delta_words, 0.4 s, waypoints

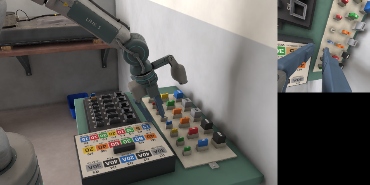R 71 444 703, 33 94 11, 90 -35 27, 28. Base. Camera 1336, 0 46 89, 100 0 0

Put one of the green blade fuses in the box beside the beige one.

R right 71 down 23 near 50 tipaway 0 B500500500
